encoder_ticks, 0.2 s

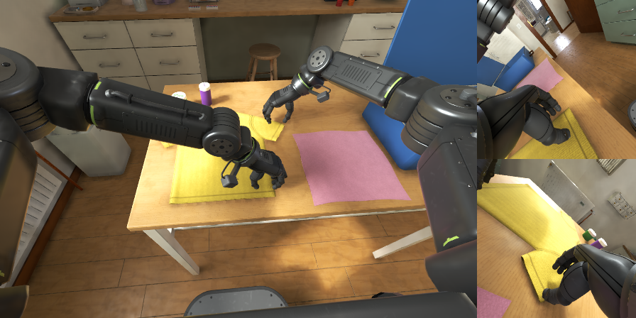R joints 89 33 -98 57 129 -67 -71, 617 -170 32, 0 0 -100, 8 100 0, 36, tips 13 15 104, 17 64 105, 4 63 105, -10 65 102, -24 66 92. L joints 103 18 -112 112 93 -32 3, 378 -94 32, 0 0 -100, -1 100 0, 33, tips 13 -17 105, 18 -62 105, 4 -62 105, -10 -62 102, -23 -64 92. Torso joints 597. Base. Camera 130 -7 461, 62 -5 -79, -8 -100 0
3061,2429,931,2700,3516,1287,1237,36,13,15,104,17,64,105,4,63,105,-10,65,102,-24,66,92,3216,2248,775,3325,3103,1685,2084,33,13,-17,105,18,-62,105,4,-62,105,-10,-62,102,-23,-64,92,597,0,0,2048

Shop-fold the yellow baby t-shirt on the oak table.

3055,2430,931,2701,3515,1292,1234,36,13,15,104,17,64,105,4,63,105,-10,65,102,-24,66,92,3209,2245,770,3322,3094,1690,2087,33,13,-16,105,18,-62,105,4,-62,105,-10,-63,102,-23,-65,92,597,0,0,2048
